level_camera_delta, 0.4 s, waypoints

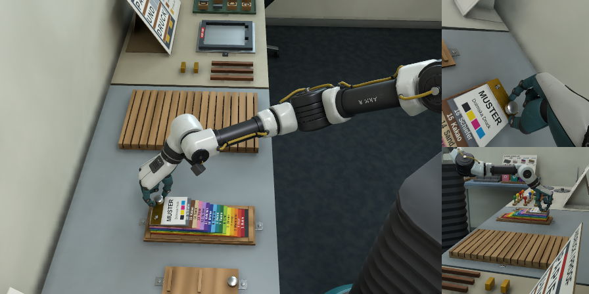R -170 968 699, 0 100 0, -89 0 -46, 14, tips 7 27 125, 24 67 126, 7 45 70, -10 42 62, -21 41 56. Base. Camera 1853, 0 74 68, 100 0 0

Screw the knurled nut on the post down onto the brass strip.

R500500500500500500486t500516499i501485498m500500500r500500499l500500500 B500500500
